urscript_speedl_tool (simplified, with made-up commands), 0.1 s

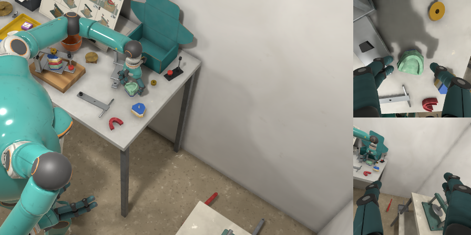R -173 1282 576, 73 9 67, 61 -52 -60, 126, tips 0 -75 146, 12 74 147, -12 74 147. L -44 1592 1232, -1 100 -1, 75 0 -66, 77, tips 0 47 145, 12 -47 147, -12 -47 147. Base. Camera 1629, 8 83 56, 100 -10 0

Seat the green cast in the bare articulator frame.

right: speedl(in_tool([0.000, 0.000, 0.000, 0.00, 0.00, 0.00]), a=5)
right: rq_move(0)
right: set_thumb([0.000, 0.000, 0.000])
right: set_index([0.000, 0.000, 0.000])
right: set_middle([0.000, 0.000, 0.000])
left: speedl(in_tool([-0.003, -0.003, 0.060, 0.00, 0.00, 0.00]), a=5)
left: rq_move(125)
left: set_thumb([0.000, 0.000, 0.000])
left: set_index([0.000, 0.000, 0.000])
left: set_middle([0.000, 0.000, 0.000])
set_base([0.000, 0.000, 0.00])
